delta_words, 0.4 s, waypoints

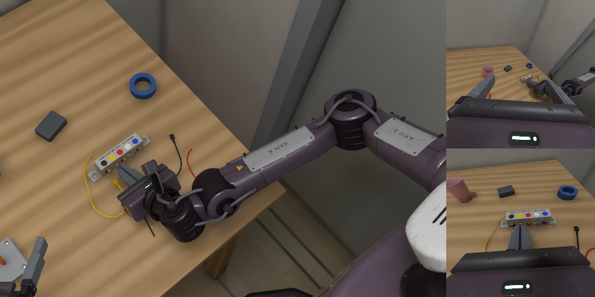R -91 1081 455, -56 53 63, 75 0 67, 3. L -238 830 223, 10 37 92, 97 -23 -1, 110. Camera 1919, 9 90 43, 99 -10 0

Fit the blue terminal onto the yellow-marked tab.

R right 0 tipaway 5 tipleft 4 close 3 L right 0 tipaway 0
